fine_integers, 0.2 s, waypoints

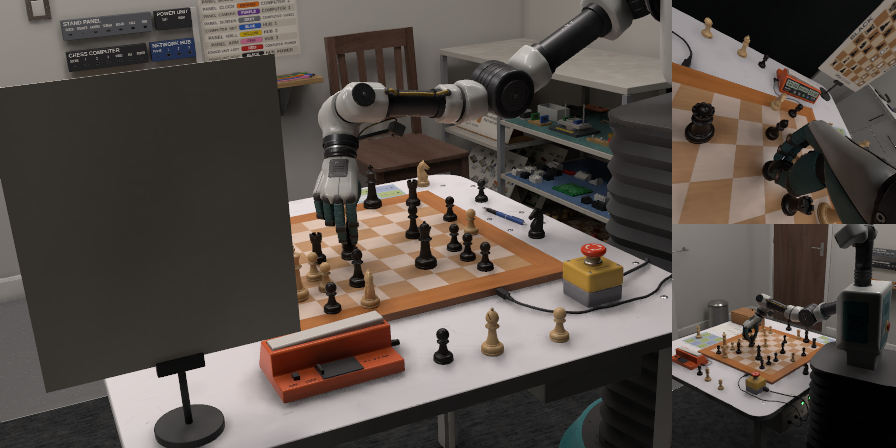R 664 -270 76, -1 0 -100, 67 74 -1, 8, tips 15 34 125, 24 55 125, 6 58 125, -10 41 61, -21 40 55. Base. Camera 1428 901 591, -50 -80 -33, -83 55 -7
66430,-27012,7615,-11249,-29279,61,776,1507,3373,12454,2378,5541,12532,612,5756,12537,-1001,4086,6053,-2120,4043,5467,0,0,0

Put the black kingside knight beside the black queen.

66493,-26976,7988,-11235,-29279,55,0,1509,4072,12270,2289,5188,12371,597,5376,12368,-1007,4165,5881,-2146,4063,5402,-12,-12,-2
